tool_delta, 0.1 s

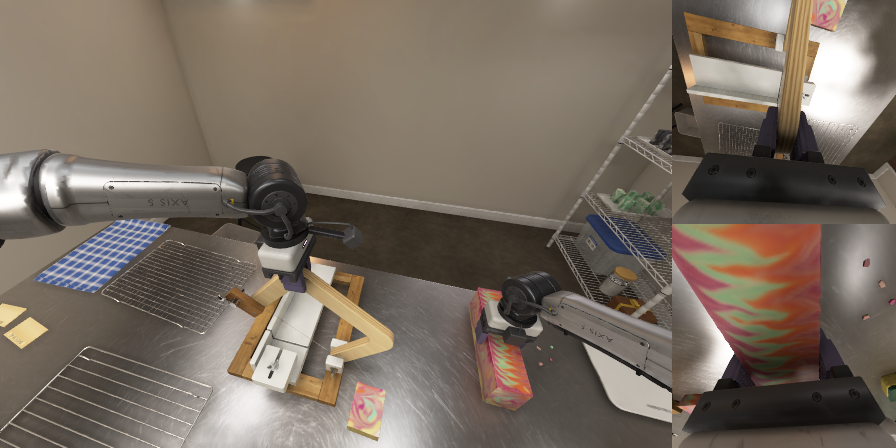R 379 594 309, 0 100 -1, 97 0 -26, 63. L -67 358 293, 8 100 -2, -26 0 -97, 18. Base. Camera 650, 0 63 78, 100 0 0

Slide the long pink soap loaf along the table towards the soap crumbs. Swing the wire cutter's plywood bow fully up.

R501502496500500500488 L554501495500495501495 B500500500
